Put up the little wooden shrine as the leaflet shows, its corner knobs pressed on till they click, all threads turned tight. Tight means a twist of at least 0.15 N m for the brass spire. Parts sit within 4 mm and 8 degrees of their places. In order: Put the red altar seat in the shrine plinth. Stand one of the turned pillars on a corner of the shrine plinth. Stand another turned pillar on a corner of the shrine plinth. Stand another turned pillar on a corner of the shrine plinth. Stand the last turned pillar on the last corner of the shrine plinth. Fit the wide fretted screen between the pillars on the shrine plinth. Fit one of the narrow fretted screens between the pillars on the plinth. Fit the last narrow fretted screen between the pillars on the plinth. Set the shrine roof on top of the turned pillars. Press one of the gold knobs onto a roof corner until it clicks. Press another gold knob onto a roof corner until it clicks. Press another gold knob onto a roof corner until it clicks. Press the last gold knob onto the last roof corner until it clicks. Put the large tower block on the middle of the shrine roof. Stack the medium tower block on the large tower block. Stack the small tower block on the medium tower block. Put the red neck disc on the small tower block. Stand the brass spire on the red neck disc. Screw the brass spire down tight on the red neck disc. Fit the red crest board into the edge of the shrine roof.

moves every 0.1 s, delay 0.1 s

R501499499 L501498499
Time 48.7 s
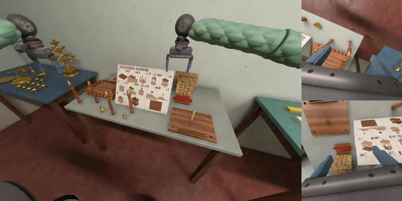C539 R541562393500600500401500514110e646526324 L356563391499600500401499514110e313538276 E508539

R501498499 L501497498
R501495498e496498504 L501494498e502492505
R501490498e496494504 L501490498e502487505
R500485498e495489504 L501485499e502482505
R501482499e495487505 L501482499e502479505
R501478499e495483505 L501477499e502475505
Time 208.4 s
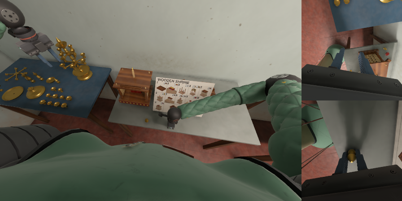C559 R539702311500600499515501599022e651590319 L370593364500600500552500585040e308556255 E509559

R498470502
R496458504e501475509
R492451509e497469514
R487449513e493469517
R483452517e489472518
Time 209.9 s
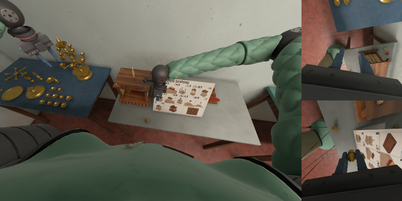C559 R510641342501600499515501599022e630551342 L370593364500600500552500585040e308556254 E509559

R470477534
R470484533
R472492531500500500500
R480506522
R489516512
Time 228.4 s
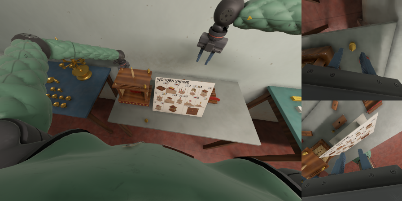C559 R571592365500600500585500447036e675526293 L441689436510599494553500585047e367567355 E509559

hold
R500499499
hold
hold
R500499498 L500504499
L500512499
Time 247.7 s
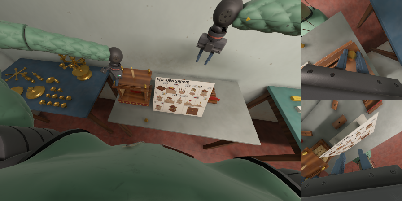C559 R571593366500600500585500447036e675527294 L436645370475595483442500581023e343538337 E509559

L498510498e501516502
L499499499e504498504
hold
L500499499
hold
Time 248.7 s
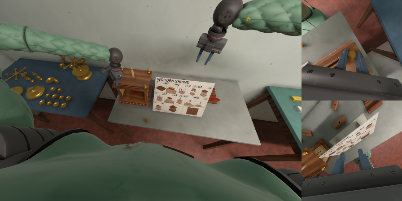C559 R571593366500600500585500447036e675527294 L436645370475595483441500581022e343539336 E509559

hold
hold
hold
hold
hold
R501492499 L500492499
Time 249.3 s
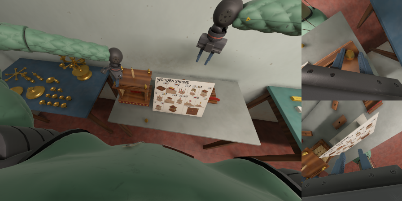C559 R571593365500600500585500447036e675527294 L436645370476595483441500581036e343539335 E509559

R501483499 L500483499
R502468499 L501469499
R502457499 L503460499501498500500e500484498
R503453499 L513457501503492501500
R503459498 L526462504504486501500
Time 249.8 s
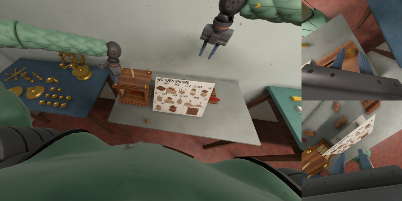C559 R572582366500600500585500447036e675523292 L436634370476596483441499580036e341535332 E509559

R503471499e495488502 L540469508506481502500
R502481501 L550476511507477502500
R502492500 L554484511507476501500e542488536
L556488511507475501507e545488536
L556492510507475501500e549492536
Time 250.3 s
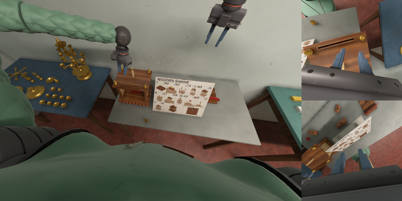C559 R573568366500600500585500447036e674517291 L457620375479597486417490555036e354527344 E509559

L556495510507475500514e550497534
L556498510506475500500e550498532
L554501510506475500508e549500529
L555503511506474500500e552503528
L555506511506474499508e550506525
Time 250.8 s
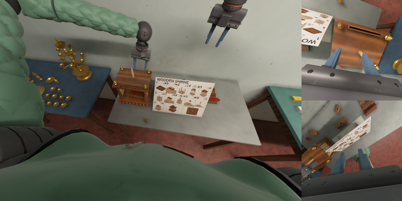C559 R572568366500600500585500447036e674517291 L488619381484598489401484507058e383523362 E509559

L555508511506474499500e553509524
L553510511506475499507e551508521
L552512511505475499500e551511519
L551515511505475499505e551514517
L550519511505475499500e551516515
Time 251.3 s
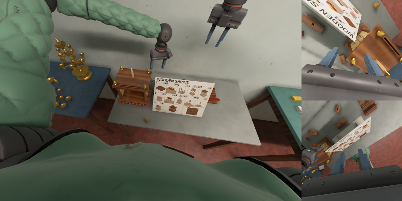C559 R572568365500600500585500447036e674517290 L514624386488599491408486465073e403525370 E509559

L549521511505476498503e551518513
L548525510504476498500e550522511
L546528509504476498500
L543532509504477498500
L541535509503478498500
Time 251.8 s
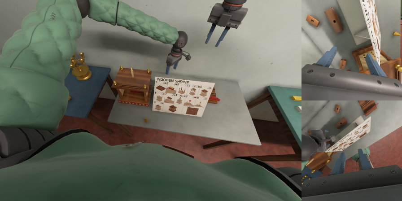C559 R572568365500600500585500447036e673516290 L541636392493600495432492427081e428532376 E509559

L536539509503479498500e543532503
L532543507503479498500e543534502
L526546506503481498500e538539500
L521549505502483498500e533541498
L513554503502485498500e528546497
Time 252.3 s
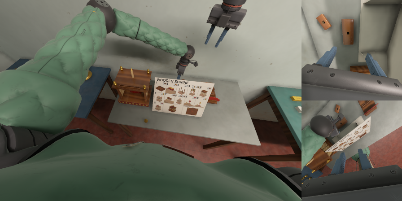C559 R572569365500600500585500447036e673516291 L560658396498600497464497407081e448547378 E509559

L509552503502486498500e522541495
L503549501502490499500e520540495
L499540501501495499500e515534495
L497529499e512528496
L498516499e508520496
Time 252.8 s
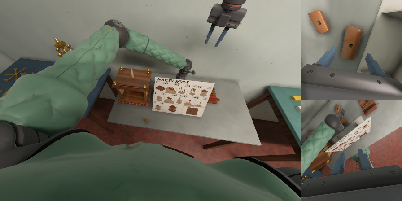C559 R571568365500600500585500447036e673516291 L565683397500600499484499401081e457564376 E509559

L498507499501500500500
hold
hold
hold
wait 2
R497498499 L498498499
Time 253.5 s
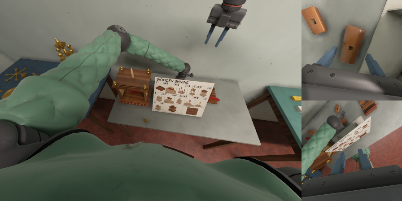C559 R571568365500600500585500447036e673516291 L565689398500600500484500401081e458567375 E509559

R496498499 L497497499
hold
hold
hold
L500504499
L500511499
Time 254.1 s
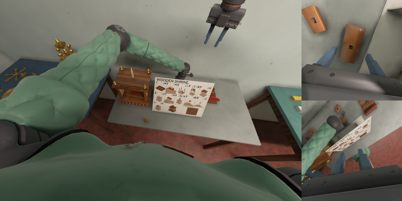C559 R571568365500600500585500447036e673516291 L564689398500600500484500401081e457568375 E509559

L499520500500501500500
L499524500
L499520500
L499512499e512514496
L499504499e509508497
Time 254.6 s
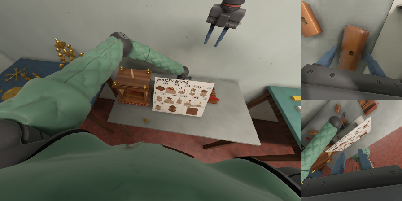C559 R571568365500600500585500447036e672516291 L564699398500600499483499401081e460575374 E509559

hold
hold
L499499499500500500460
L499499499500500500460
L499499499500500500460
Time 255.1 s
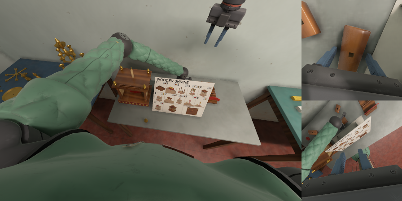C559 R571568365500600500585500447036e672516291 L565700398500600499483499401081e460575374 E509559

hold
hold
hold
hold
L499498499501500500460
L499498499501500500490
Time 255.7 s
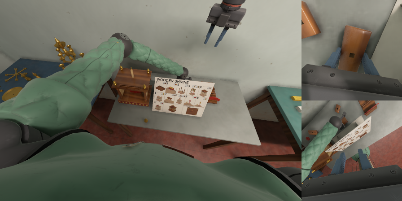C559 R571568365500600500585500447036e672516291 L565700398500600499483499401058e460575374 E509559

L499498499500500500490
L499498499500500500490
hold
hold
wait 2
L499491499
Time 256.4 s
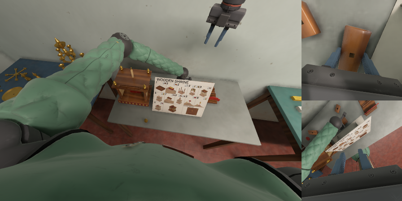C559 R571568365500600500585500447036e672516291 L565700398500600500483500401058e460575374 E509559

L498481499
L496465500
L493453498e490476505
L487444499e483468506
L481445497e478468505
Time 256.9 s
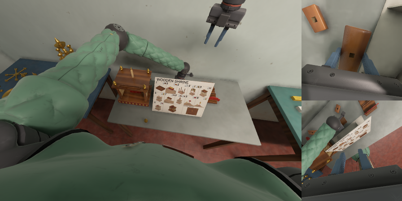C559 R571568365500600500585500447036e672516291 L563685398500600500483500401058e456566376 E509559

L475446497e473468504
L472447496e472471503
L469451496e470474501
L465451497e464472499
L463451497e465474498
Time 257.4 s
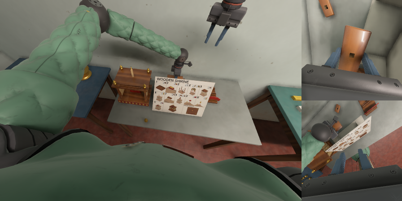C559 R571567365500600500585500447036e673516291 L548655396500600501483501401058e435542378 E509559

L460455495e463477496
L459456495e462478494
L457459495e459478491
L457460495e461481490
L454461495e456481487
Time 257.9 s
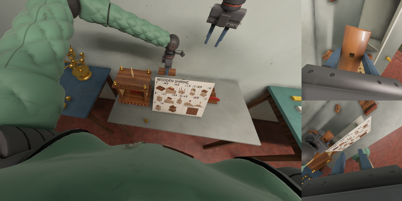C559 R571568365500600500585500447036e673516291 L527634394500600500483500401058e412527373 E509559

L453462495e458483486
L453465495e457486484
L452466495e456487482
L450468495e457490480
L449469495e455490477
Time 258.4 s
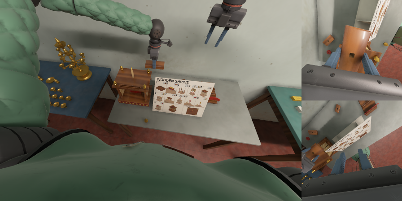C559 R572568365500600500585500447036e674516291 L503616392500600500483500401058e387518363 E509559

L448472495e454494475
L447475494e454496473
L446479494e456500472
L447486494e460504473
L453496495e466509477
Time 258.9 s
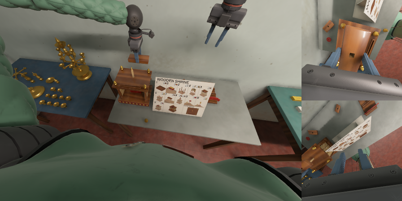C559 R572568366500600500585500447036e674516291 L479605390500600500484500401058e366514350 E509559

L467511497e480512488
L483525498e494515500
L494534499e503518508
L499536499e508517511
L501529499e509514511
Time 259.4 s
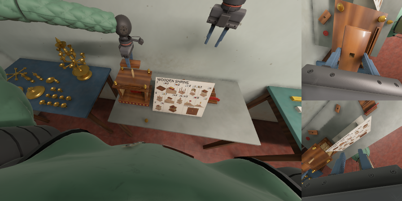C559 R572568366500600500585500447036e674517291 L467616389500600500484500401058e355520343 E509559

L501516498e506510508
L500506497e506505506
hold
L500498498
hold
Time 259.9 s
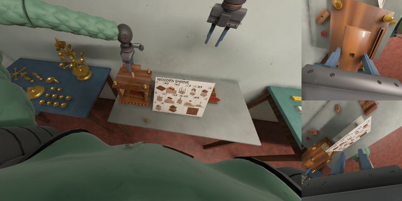C559 R572568366500600500585500447036e674516291 L467623389500600500484500401058e356524345 E509559

hold
hold
L501499499
hold
L501498499
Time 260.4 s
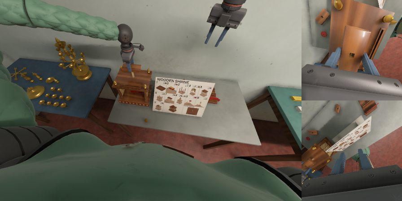C559 R572568366500600500585500447036e674516291 L467623389500600500484500401058e356524345 E509559

hold
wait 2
L500499499500499500500
L500500499
L499501499
L499503499
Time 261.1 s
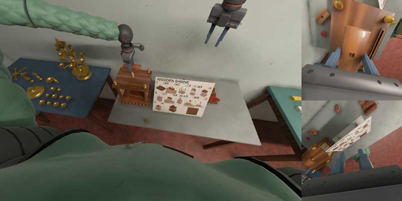C559 R572568366500600500585500447036e674516291 L467624389500600500484500401058e357524345 E509559

L500504499
L500504499
L500504499
L500504498
L500504498
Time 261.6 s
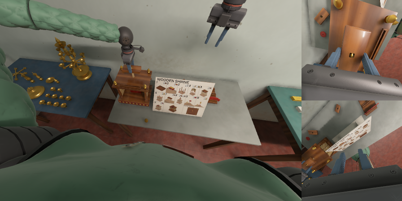C559 R572568366500600500585500447036e674516291 L467627389500600500484500401058e357526346 E509559

L500504499
L500504499
L500504499
L500504499
L500504498
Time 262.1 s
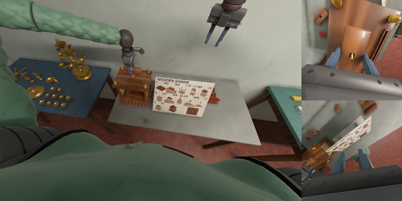C559 R572568366500600500585500447036e674516291 L467630389500600500484500401058e357527347 E509559

L500504498
L500504499
L500504499
L500504499
L500504499
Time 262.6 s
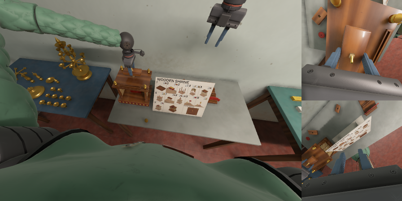C559 R572568366500600500585500447036e674516291 L467633389500600500484500401058e358529347 E509559

L500504499e507502506
L500504499e507502506
L500504499e507503506
L500504498
L500504498
